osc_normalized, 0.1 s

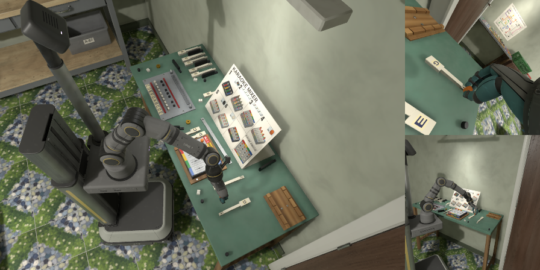R 513 -179 91, 1 -1 -100, 32 -95 1, 7, tips 13 29 104, 20 49 106, 5 48 105. Base. Camera 401 -559 1247, 3 51 -86, 100 -5 1

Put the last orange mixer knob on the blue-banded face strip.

[-0.015, 0.141, 0.000, -0.002, -0.002, 0.014, 1.00, 0.000, 0.000, 0.000, 0.000, 0.000, 0.000, 0.000, 0.000, 0.000, 0.000, 0.000, 0.000]
